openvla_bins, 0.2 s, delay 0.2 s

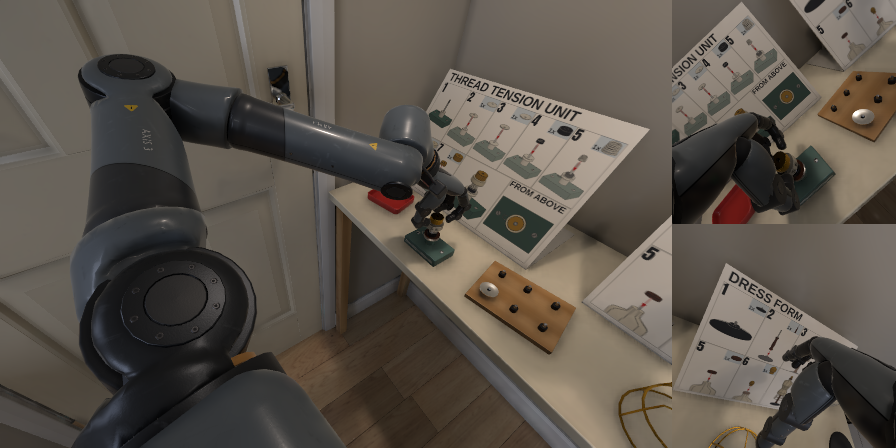R 513 77 278, 0 74 68, 98 -15 16, 96, tips 17 -13 122, 29 106 123, 6 107 125, -18 107 121. L 200 -4 588, -2 75 66, -90 27 -33, 21, tips 17 -21 108, 26 -72 109, 6 -44 75, -13 -40 67. Camera 471, 0 -74 -67

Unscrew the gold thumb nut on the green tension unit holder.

128 128 128 128 128 128 255 128 128 128 128 128 128 128 128 128 128 128 128 129 128 128 129 174 168 49 128 130 129 128 126 129 128 128 130 128 128 130
